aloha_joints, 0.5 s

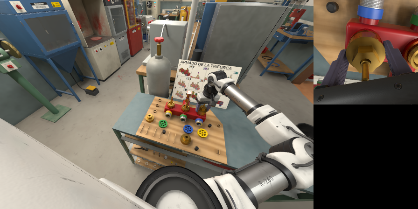R joints 55 93 -87 99 -87 93 -164, 757 -57 100, -1 -1 -100, -45 89 0, 57. Torso joints 626. Base. Camera 244 32 598, 63 28 -72, 40 -92 0
[0.968, 1.615, -1.516, 1.720, -1.519, 1.628, -2.858, 0.51, 0.626, 0.000, 0.000, 0.000]

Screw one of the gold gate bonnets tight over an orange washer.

[0.970, 1.618, -1.523, 1.719, -1.514, 1.619, -2.569, 0.42, 0.626, 0.000, 0.000, 0.000]
